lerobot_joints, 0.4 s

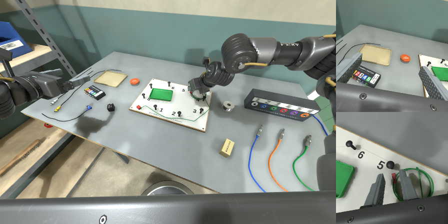R joints 105 32 -99 117 -67 -26 -26, 596 -143 46, 61 20 -77, 32 -95 0, 28. L joints -9 104 15 144 -23 -34 -64, 504 348 186, 92 -25 -29, -28 -96 -6, 110. Torso joints 603. Base. Camera 126 -2 422, 63 -1 -77, -2 -100 0
{"right_j1.pos": 104.8, "right_j2.pos": 31.7, "right_j3.pos": -98.6, "right_j4.pos": 117.0, "right_j5.pos": -67.1, "right_j6.pos": -25.6, "right_j7.pos": -26.2, "right_grip.pos": 26, "left_j1.pos": -8.8, "left_j2.pos": 103.9, "left_j3.pos": 15.0, "left_j4.pos": 143.8, "left_j5.pos": -23.3, "left_j6.pos": -34.4, "left_j7.pos": -64.1, "left_grip.pos": 100, "t1.pos": 603.1, "forward.pos": 0.0, "left.pos": 0.0, "turn_left.pos": 0.0}

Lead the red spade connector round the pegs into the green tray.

{"right_j1.pos": 101.1, "right_j2.pos": 31.2, "right_j3.pos": -99.3, "right_j4.pos": 113.9, "right_j5.pos": -64.4, "right_j6.pos": -27.6, "right_j7.pos": -30.3, "right_grip.pos": 19, "left_j1.pos": -8.8, "left_j2.pos": 103.8, "left_j3.pos": 15.0, "left_j4.pos": 143.8, "left_j5.pos": -23.3, "left_j6.pos": -34.4, "left_j7.pos": -64.2, "left_grip.pos": 100, "t1.pos": 603.2, "forward.pos": 0.0, "left.pos": 0.0, "turn_left.pos": 0.0}
